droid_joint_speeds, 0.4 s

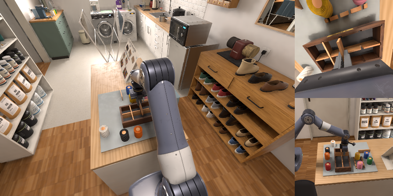R joints -1 52 66 0 65 1, 598 11 114, -6 0 -100, 0 -100 0, 5. Torso joints 580. Base. Camera 20 130 749, 68 -21 -70, -29 -96 0

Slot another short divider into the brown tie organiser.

[0.01, 0.01, 0.01, 0.00, -0.02, -0.01, 1.00, 0.000, 0.000, 0.000, 0.000]
